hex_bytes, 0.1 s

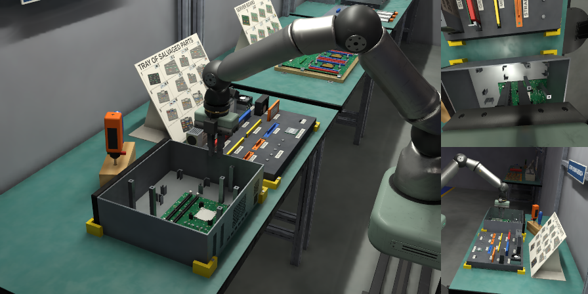R 8 664 1164, 1 100 0, 90 -1 -44, 14. Base. Camera 800, 2 49 87, 100 -3 0

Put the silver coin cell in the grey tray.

6D67BF7F2800800800DFB800800800
